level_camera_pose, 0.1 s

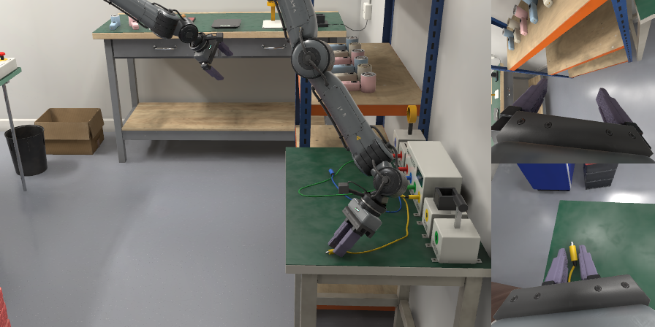R 211 815 1241, -60 79 -14, -23 0 97, 25. L -92 576 2077, 57 71 42, -33 66 -68, 94. Base. Camera 833, -1 42 91, 100 2 0
R553704560440579486477500597025 L477644769557571542467566432094 B500500500

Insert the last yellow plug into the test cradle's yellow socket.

R553704560440579486478500597000
